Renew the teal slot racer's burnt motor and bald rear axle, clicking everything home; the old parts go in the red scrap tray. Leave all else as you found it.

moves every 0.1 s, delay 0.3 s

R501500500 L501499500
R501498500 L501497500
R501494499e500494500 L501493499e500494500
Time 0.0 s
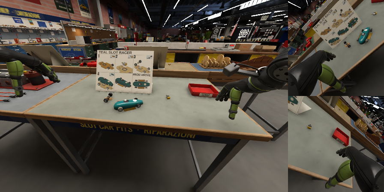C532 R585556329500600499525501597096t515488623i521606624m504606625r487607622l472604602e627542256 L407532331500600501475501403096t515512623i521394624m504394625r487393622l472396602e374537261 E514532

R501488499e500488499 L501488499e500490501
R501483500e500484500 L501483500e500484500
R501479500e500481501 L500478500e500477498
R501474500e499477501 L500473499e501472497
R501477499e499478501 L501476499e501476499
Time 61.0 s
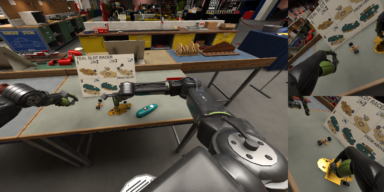C543 R457617355483598489448500585004t522534624i515562625m507545563r490543556l478542551e556567340 L401598337500600500520500402000t533422594i529390621m506459564r490462558l478462554e381558241 E470543

Ri499474489
Rt508523490i489476488
Rt515520492i493474487
R499494503t516524491i502475489
R497484509
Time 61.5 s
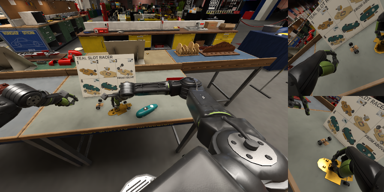C543 R457617355483598489448500585000t507538622i522562626m507545563r490543556l478542551e556567340 L401598337500600500520500402000t533422594i529390621m506459564r490462558l478462554e381558241 E470543

R493478518t504527489
R489481528i495474487
R486489535
R485498538t510526489
R488508534i504477490e479501500
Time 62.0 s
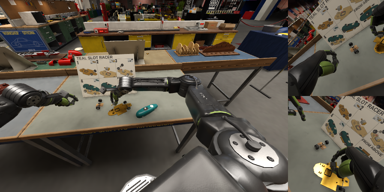C543 R455611362483598489448501585003t516535624i527561625m507545563r490543556l478542551e554564341 L401598337500600500520500402000t533422594i529390621m506459564r490462558l478462554e381558241 E470543

R491516525501500501500t502527489i504478491e482505499
R495520515e488509498
R498520507t496525489i503477490
R500514502
R501506500
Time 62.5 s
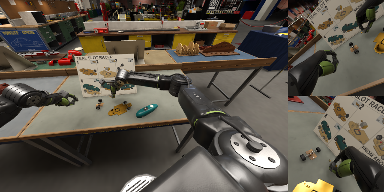C543 R448614379483598488448501585004t525534624i515562625m507545563r490543556l478542551e544564341 L401598337500600500520500402000t533422594i529390621m506459564r490462558l478462554e381558241 E470543

R501502499t496524490i505476490
hold
Rt496524490i500474489
Rt506524490i490474487
Rt513522491
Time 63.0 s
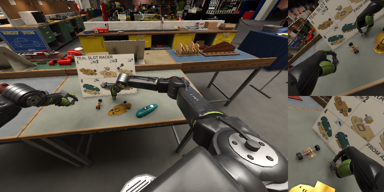C543 R447620380482598489448500585002t515536624i531560625m507545563r490543556l478542551e543567341 L401598337500600500520500402000t533422594i529390621m506459564r490462558l478462554e381558241 E470543

R501499499t515524490i501475489
R501500499
R501501499t504527489i504477491
R501501499t498526490
R500501499
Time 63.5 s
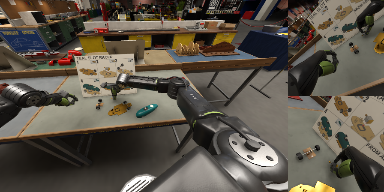C543 R447620380482598489448500585005t521534624i515562625m507545563r490543556l478542551e543567341 L401598337500600500520500402000t533422594i529390621m506459564r490462558l478462554e381558241 E470543

R500501499t497524490i502474488
R501501499
R501501499
R501501499i505475490
R500501499
